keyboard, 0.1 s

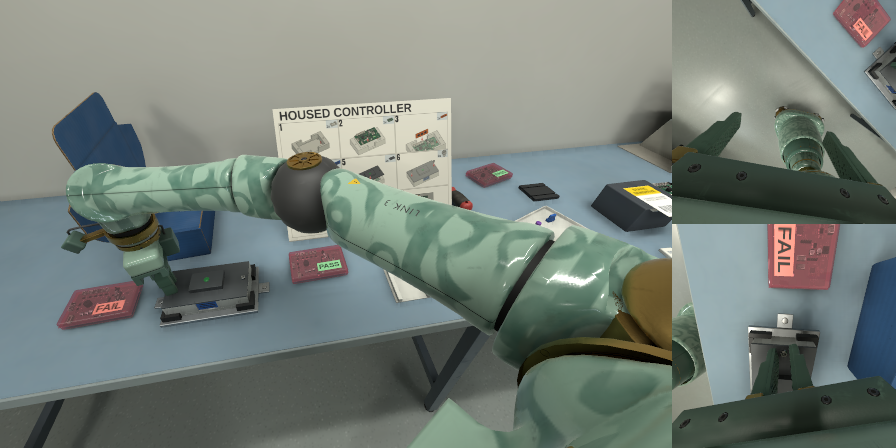R -311 441 330, 1 100 1, -46 0 89, 16. L -416 254 46, 0 100 0, 78 0 63, 110. Base. Head -39 41. Camera 496, 0 66 75, 100 0 0

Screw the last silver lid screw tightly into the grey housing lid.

R> s1 q12
